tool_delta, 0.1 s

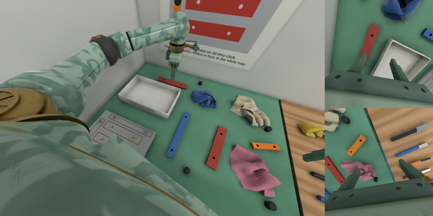R 486 350 29, 0 100 0, 82 0 -57, 110. L 64 371 490, 0 100 -1, -23 -1 -97, 66. Base. Head 35 55. Camera 1291, 0 82 57, 100 0 0

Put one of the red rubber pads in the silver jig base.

R500500500 L492465514501500517500
